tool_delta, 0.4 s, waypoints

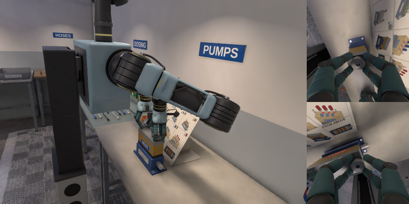R 44 433 771, 0 100 0, 15 0 -99, 22, tips 19 -19 131, 19 19 131, -19 19 131, -19 -19 131. L -22 432 890, 0 100 0, 96 0 27, 22, tips 18 19 131, 19 -19 131, -19 -19 131, -19 19 131. Base. Camera 1410, 2 32 95, 100 -5 0

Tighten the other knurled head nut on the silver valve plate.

R500500501500500385489t500507500i500493500m500494500r500507500 L500500501500500388488t500492500i500505500m500507500r500493500 B500500500
